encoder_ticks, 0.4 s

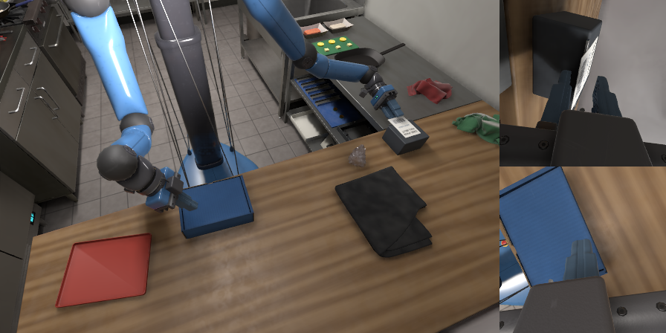R joints 1 21 104 31 -112 -57, 563 -118 952, 16 47 -87, 94 -33 0, 0. L joints 78 31 44 80 -76 -12, 406 720 856, 97 -1 -23, 23 0 97, 28. Torso joints 651. Base. Camera 920 -63 1553, -57 18 -80, 34 94 -3
2058,2293,3234,2396,769,1404,0,2935,2406,2545,2954,1186,1913,28,651,0,0,2048

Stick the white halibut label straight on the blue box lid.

2058,2292,3234,2396,769,1404,0,2934,2406,2544,2954,1187,1912,0,651,0,0,2048
